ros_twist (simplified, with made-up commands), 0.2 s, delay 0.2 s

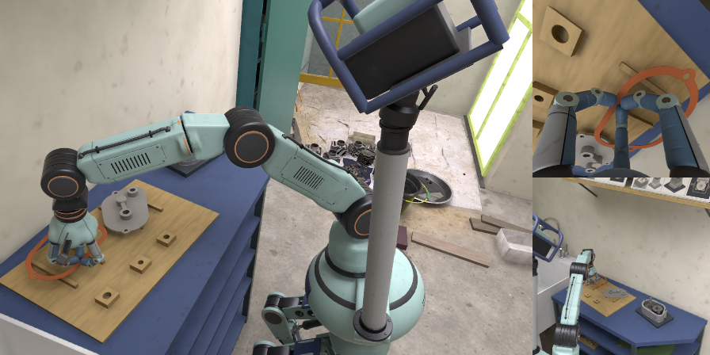R 558 304 907, 9 -1 -100, 99 -11 9, 5, tips 0 -15 133, 6 4 133, -7 5 133. Base. Camera 86 788 1607, 12 -80 -59, -97 -23 11

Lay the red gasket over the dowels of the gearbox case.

twist: {linear: {x: 0.000, y: 0.000, z: 0.000}, angular: {x: 0.00, y: 0.00, z: 0.00}}
gripper: {position: 0.000}
thumb: {thumb_x: 0.000, thumb_y: 0.000, thumb_z: 0.000}
index: {index_x: 0.000, index_y: 0.000, index_z: 0.000}
middle: {middle_x: 0.000, middle_y: 0.000, middle_z: 0.000}
cmd_vel: {linear: {x: 0.000, y: 0.000}, angular: {z: 0.00}}
